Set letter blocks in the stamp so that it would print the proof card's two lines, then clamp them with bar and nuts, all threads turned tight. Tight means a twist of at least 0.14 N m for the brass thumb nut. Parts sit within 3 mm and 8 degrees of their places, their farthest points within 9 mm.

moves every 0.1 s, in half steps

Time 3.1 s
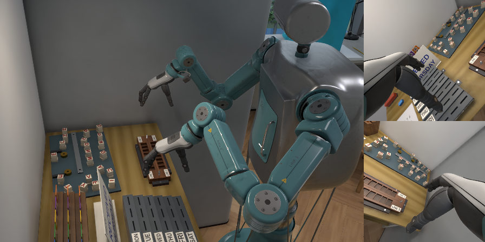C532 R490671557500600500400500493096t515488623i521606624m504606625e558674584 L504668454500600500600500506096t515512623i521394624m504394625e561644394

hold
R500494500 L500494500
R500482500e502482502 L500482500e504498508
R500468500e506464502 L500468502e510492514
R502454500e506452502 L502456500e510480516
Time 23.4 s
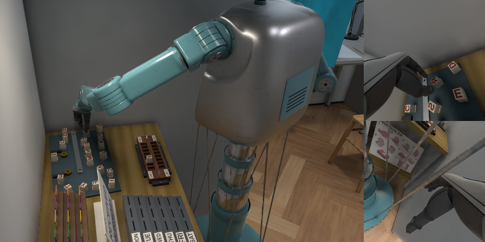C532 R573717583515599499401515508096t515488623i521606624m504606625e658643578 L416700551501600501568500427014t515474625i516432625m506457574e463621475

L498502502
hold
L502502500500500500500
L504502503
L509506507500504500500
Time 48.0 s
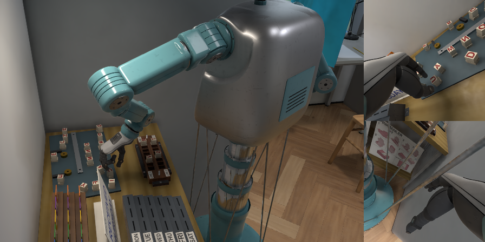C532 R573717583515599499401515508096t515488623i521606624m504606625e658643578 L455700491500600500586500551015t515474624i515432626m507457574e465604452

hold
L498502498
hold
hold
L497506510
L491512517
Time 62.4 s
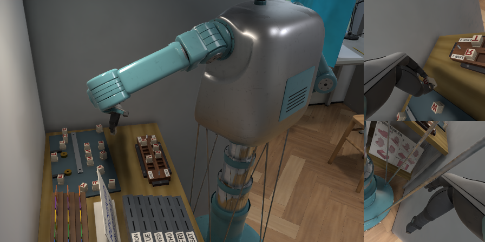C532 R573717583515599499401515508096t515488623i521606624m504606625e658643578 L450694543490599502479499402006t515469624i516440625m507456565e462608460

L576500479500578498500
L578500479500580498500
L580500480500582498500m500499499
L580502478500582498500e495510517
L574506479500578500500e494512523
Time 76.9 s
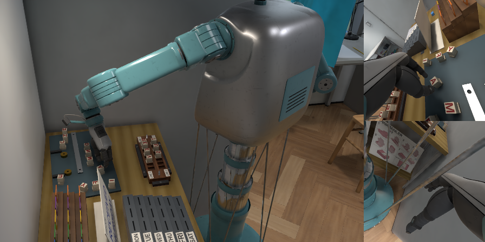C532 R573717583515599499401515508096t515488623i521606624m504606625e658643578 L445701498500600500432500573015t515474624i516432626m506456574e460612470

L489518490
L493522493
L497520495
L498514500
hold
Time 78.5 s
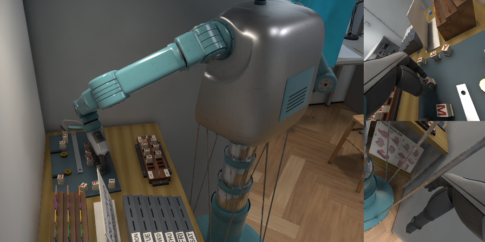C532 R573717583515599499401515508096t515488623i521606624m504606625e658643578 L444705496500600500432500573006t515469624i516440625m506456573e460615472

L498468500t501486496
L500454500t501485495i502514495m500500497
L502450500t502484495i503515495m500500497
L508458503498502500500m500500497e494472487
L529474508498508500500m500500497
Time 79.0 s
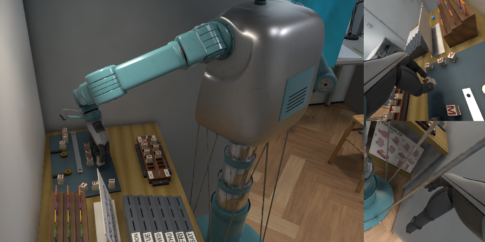C532 R573717583515599499401515508096t515488623i521606624m504606625e658643578 L445695497500600500433500574005t515468624i517441626m506456569e459609467

L552488514500514500500m500500497
L580496520500520500500
L601500527500524498500t501486496i501514495m500500497
L611500531500526498500
L613500531500526498500t502487496m500500497
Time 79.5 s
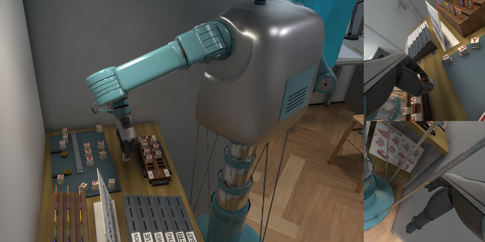C532 R573717583515599499401515508096t515488623i521606624m504606625e658643578 L469694503500600500450500586005t515468624i516441626m506456565e460610466

L611500531500528500500i502513495
L611504529500528500500m500499498
L601508527500524498500i502512496
L586514523500520498500
L556514515500514498500t501485495i502514495
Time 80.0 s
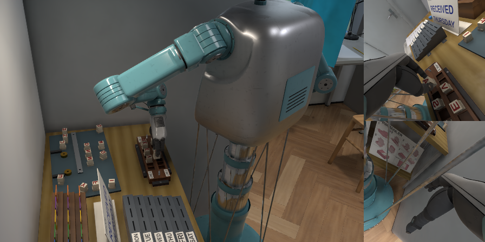C532 R573717583515599499401515508096t515488623i521606624m504606625e658643578 L495696510500600500470500595005t516468624i516441626m506455563e462621476

L531510507
L512506504500502500500
hold
Lt502486496
hold
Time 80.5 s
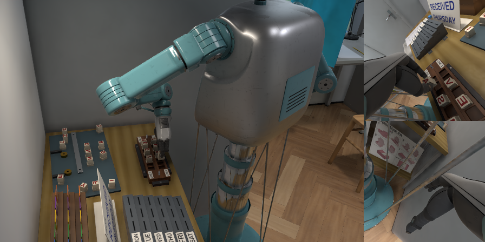C532 R573717583515599499401515508096t515488623i521606624m504606625e658643578 L498697511500600500472500596005t516468624i516441625m506455563e464624479

hold
L498510500498500498500
L498520498497498495500
L500526498
L500526500
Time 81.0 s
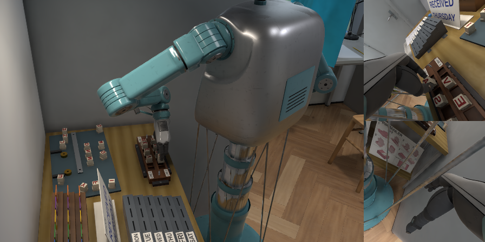C532 R573717583515599499401515508096t515488623i521606624m504606625e658643578 L498701511502600499471502596005t516468624i516441625m506455563e464625479

L500522500
L500516500
L500512500
L500510500
L500506500
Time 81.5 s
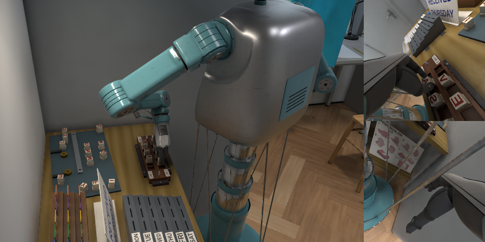C532 R573717583515599499401515508096t515488623i521606624m504606625e658643578 L498705511502600499471502596005t516468624i516441625m506455563e465626480

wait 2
L500502500t501490497i502511496
Lt500496499i500504499
Lt500501500i500499500
Lt500501500i500499500
Lt500502500i500498500
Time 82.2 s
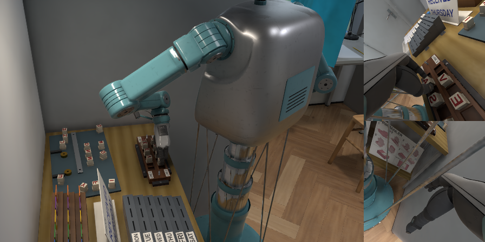C532 R573717583515599499401515508096t515488623i521606624m504606625e658643578 L498705511502600499471502596008t516470624i515439626m506455563e465627480

L500500500t500502500i500498500
L500492500t500506500i499493500m500500502
L500482500t500505500m500499504
L498472500t500502500m500501505
L494466497500496500500i500499500m500502507
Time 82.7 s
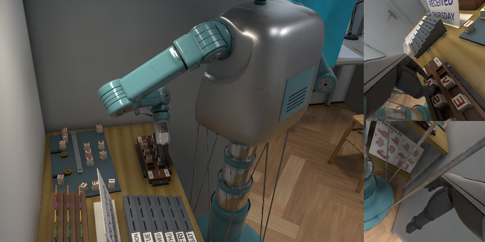C532 R573717583515599499401515508096t515488623i521606624m504606625e658643578 L497701510502600499470502596016t515475624i515432626m506455567e465625480

L482474487500482502500m500501505
L463486474497462506500
L443496461495440507500m500500502
L427500450495424509500m500500502
L417500445492416511500
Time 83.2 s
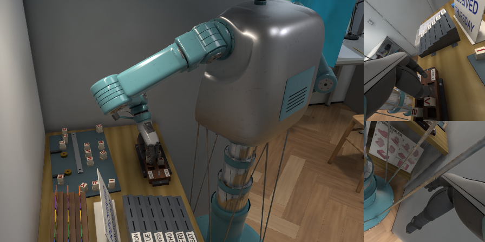C532 R573717583515599499401515508096t515488623i521606624m504606625e658643578 L483698501497600495429501570015t515474624i515432626m507456572e463616467

L416500443491414509500m500500502
L416500443489414506500
L415502445489416506500
L421506450489422504500m500500501
L428510455490430502500
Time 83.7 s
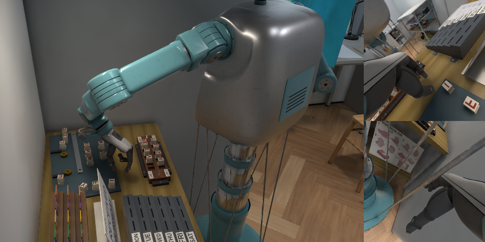C532 R573717583515599499401515508096t515488623i521606624m504606625e658643578 L462699486501598483400501501015t515474624i515432626m507456574e464606455

L450512468491452503500
L474512482496474501500
L491508493
L498502498500498502500e495494503
hold
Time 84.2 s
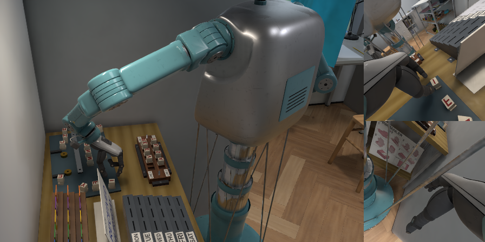C532 R573717583515599499401515508096t515488623i521606624m504606625e658643578 L457701483503598480401500483015t515474624i515432626m507456574e464606455

L500500500500500500500
L500500500
hold
L500500500
L501506492
L502514484
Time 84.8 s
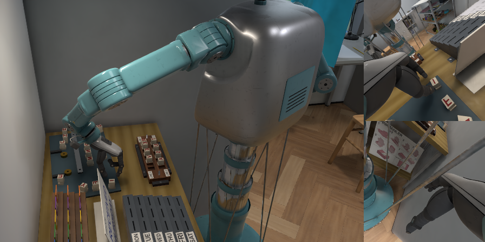C532 R573717583515599499401515508096t515488623i521606624m504606625e658643578 L457701482503598480401500483015t515474624i515432626m507456574e464606455

L502520484
L502522488
L501518494
L500514498
hold
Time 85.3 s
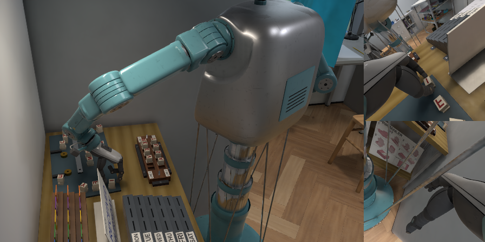C532 R573717583515599499401515508096t515488623i521606624m504606625e658643578 L457706480503598480401500483015t515474624i515432626m507456574e465608456

hold
hold
L500502500t499496500i500506500
hold
Lt500496500i501506500
Lt500496500i500505499
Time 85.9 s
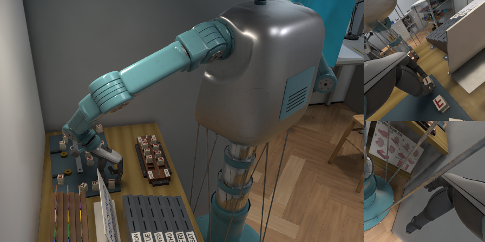C532 R573717583515599499401515508096t515488623i521606624m504606625e658643578 L457706479503598480401500483009t515471624i515437626m507456574e465609456

Lt500501500i500502499
L500498500t501495499i501508498m500500499
L500492500t501489496i502513496m500500497
L500484500t502484495i503515495
L500466500m500500497
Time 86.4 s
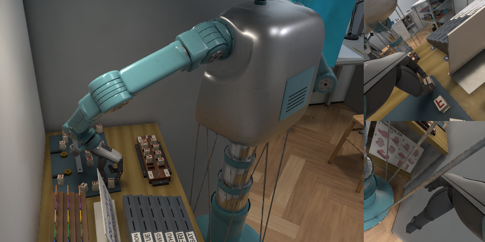C532 R573717583515599499401515508096t515488623i521606624m504606625e658643578 L457705479503598480401500483007t515470624i516440625m507456572e465607455

L500452500t501484496i502515495m500500497
L501450504m500500497
L508458511m500500497
L523476532500498500500
L540490557500496500500t502485495m500500497
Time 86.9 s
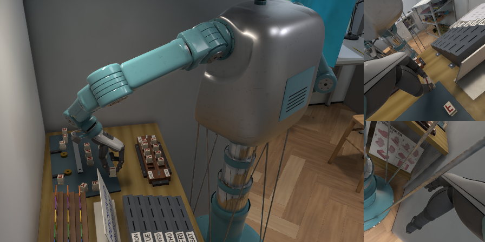C532 R573717583515599499401515508096t515488623i521606624m504606625e658643578 L459694483503598480402499482006t515469624i515440625m507456568e465601451

L555498579500494498500
L565500593500492498500
L568502599500492500500m500500497
L570502600500492500500
L565506593502492500500e489532543
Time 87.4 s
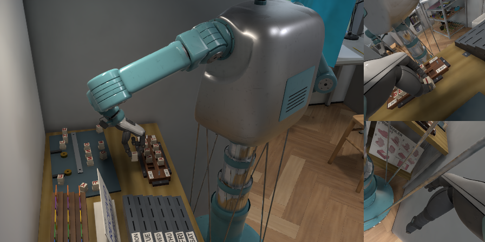C532 R573717583515599499401515508096t515488623i521606624m504606625e658643578 L476694506505598480403500476006t515469624i515440625m507456564e463608458

L555512579502492500500
L537514552
L522512528
L508506511
L502502502
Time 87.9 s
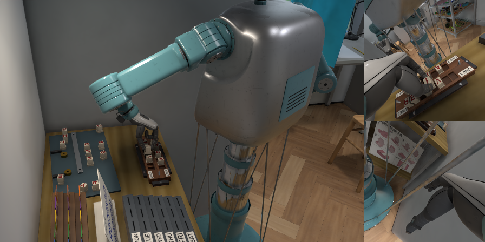C532 R573717583515599499401515508096t515488623i521606624m504606625e658643578 L485697519505598481404500473006t515469624i515440625m507456563e462614465

hold
hold
hold
L500510500500496498500
L502520500502494498500
L502526500
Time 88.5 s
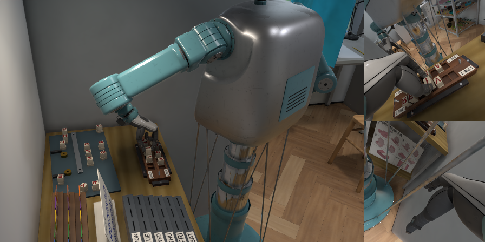C532 R573717583515599499401515508096t515488623i521606624m504606625e658643578 L485699519506598482404501470006t515469624i515440625m507456563e463615465

L500524500
L500520500
L500516500
L500514500
L500512500
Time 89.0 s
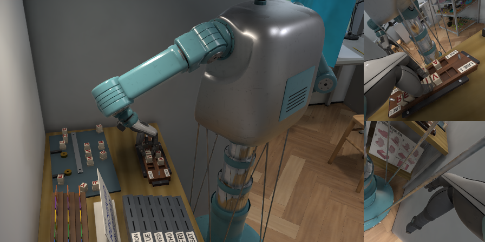C532 R573717583515599499401515508096t515488623i521606624m504606625e658643578 L485704519506598482404501470006t515469624i515440625m507456563e464617467

hold
hold
hold
L500500500t501493498i501508498
L500502500t500501500i500501500
L498502500i500499500
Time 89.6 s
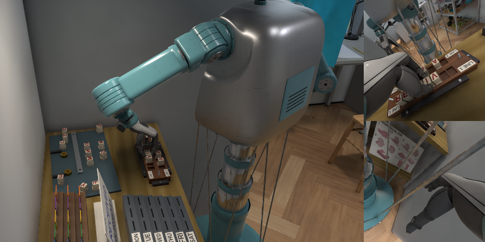C532 R573717583515599499401515508096t515488623i521606624m504606625e658643578 L485705519506598482404501470008t515470624i515439626m507456563e464618467

Lt500501500i500498500
L498500500t500502500i500498500
L498498500t500503500i500498500
L498492500t500505500i499494499m500500503
L498484500t501502500i500495499m500501504
L500472502500498500500m500502506
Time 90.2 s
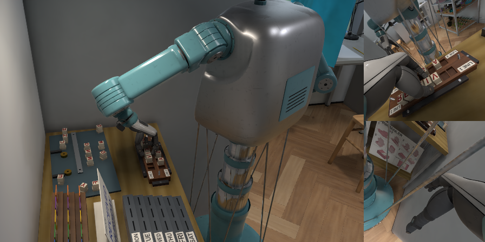C532 R573717583515599499401515508096t515488623i521606624m504606625e658643578 L485703519506598482404501471015t515475624i515433625m507456566e464617466

L497466506i500499500m499500507
L481474519504496501500m499500506
L458488534510492503500m500500502
L433496553515486506500m500500502
L413500568521482509500m500499502
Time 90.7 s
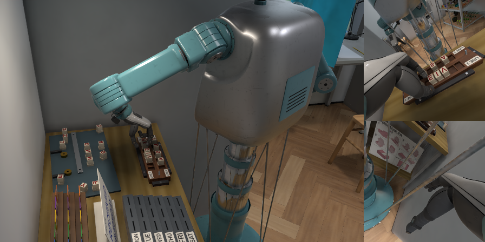C532 R573717583515599499401515508096t515488623i521606624m504606625e658643578 L476698526505599489407500464015t516474624i515432625m506457572e462615467

L406500575523482510500m500499502e490508537
L404500574523482511500
L403500576520482513500
L406500575520480513500
L405500577520480513500
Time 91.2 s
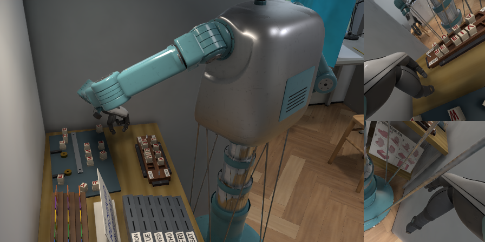C532 R573717583515599499401515508096t515488623i521606624m504606625e658643578 L451698547496600508414500449015t516474624i515432625m507457574e461619479

L406502575520482515500
L412508572520482515500
L422512563516484515500
L447514543511490510500
L472512524505494507500
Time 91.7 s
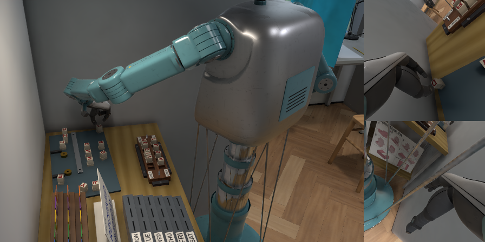C532 R573717583515599499401515508096t515488623i521606624m504606625e658643578 L429700565483596522422501437015t516474624i515432625m507457574e462623498

L489508508
hold
hold
hold
L507506493
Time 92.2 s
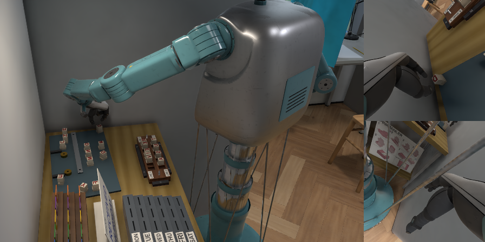C532 R573717583515599499401515508096t515488623i521606624m504606625e658643578 L428701566481596522423500436015t516474624i515432625m507457574e463624500

L512512488e499500482
L510520487
L505522491
L505520497
L502514498
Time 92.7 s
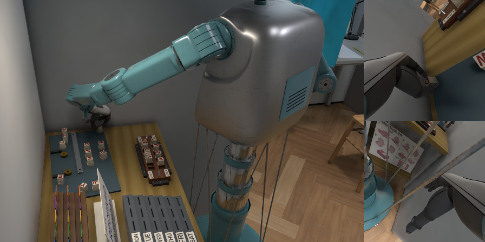C532 R573717583515599499401515508096t515488623i521606624m504606625e658643578 L430706563481596522423500436015t516474624i515432625m507457574e463625498

hold
L500502500
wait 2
Lt500498500i500502500
L500502500t500496500i500504500
hold
Lt499496500i500504500
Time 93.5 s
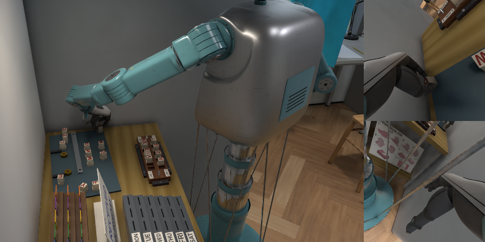C532 R573717583515599499401515508096t515488623i521606624m504606625e658643578 L430706563481596522423500436011t516471624i515435625m507457574e464625499

Lt499497500i500504500
L500498500t499497500i500504500
L500492500t500501500i500501500
L500484500t501495499i501505499
L500466500t502489497i502511497m500500497
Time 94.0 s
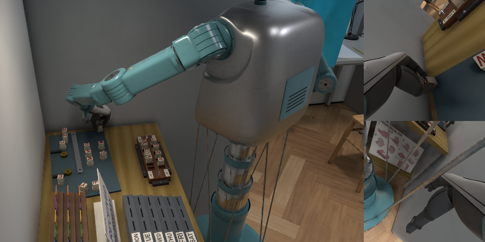C532 R573717583515599499401515508096t515488623i521606624m504606625e658643578 L430705563481596522423500436008t515470624i515437626m507456574e463625498

L500450500t502485495i503514495
L502450498500498500500i502514495m500500497
L509460495500490500500t501485496i502515495m500500497
L523476483500472500500t501485496m500500497
L539490471500454500500m500500497e500476407
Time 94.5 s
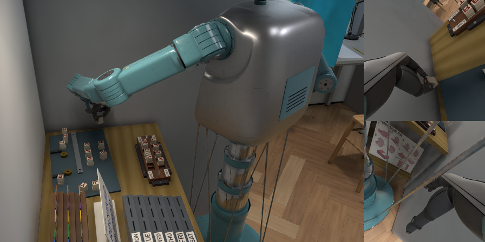C532 R573717583515599499401515508096t515488623i521606624m504606625e658643578 L432694562478596520430499429005t515468624i516439625m507456569e460620484

L545498468502450500500m500500497e501470413
L544500474502452498500
L542500478502454498500m500500497
L542500478500456498500e511488455
L542500476500458498500m500500497e523510455
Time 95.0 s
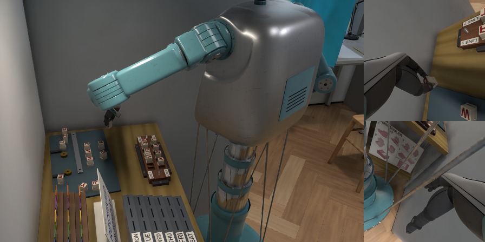C532 R573717583515599499401515508096t515488623i521606624m504606625e658643578 L443694554472596509466499406005t515468624i516438625m507456565e462613467

L540500476502456498500e535528455
L536500477502454500500
L543500472500448500500m500499499
L556500464498432500500
L563500457500418502500
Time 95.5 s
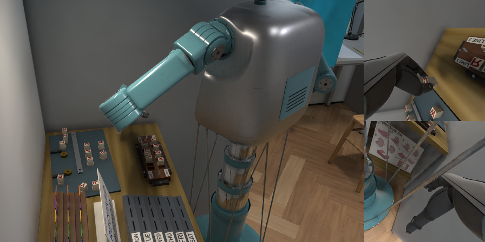C532 R573717583515599499401515508096t515488623i521606624m504606625e658642578 L455694546472596495513499401006t515468624i516438625m507455563e473622456

L565498455502414502500
L568498454500414502500
L568500452500414502500
L568502452498414500500
L568502452498414500500e588568532
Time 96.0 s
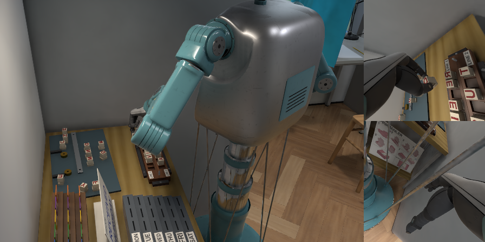C532 R573717583515599499401515508096t515488623i521606624m504606625e658642578 L473694532482596477579500439006t515468624i516438625m507455563e494641455

L570502452498414500500e589560538
L570502454498414500500e614556537
L567504456498418500500e644548540
L565512457496426499500e654532541
L552516465496440499500e630514538
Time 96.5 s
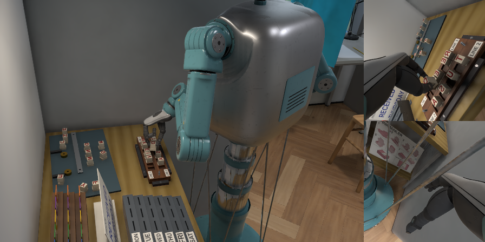C532 R573717583515599499401515508096t515488623i521606624m504606625e658643578 L491694520503596472599500511006t515468624i516438625m507455563e526653464

L534516479498462500500e583504527
L516512490498482500500e540500514
L507506497e515500506
hold
hold
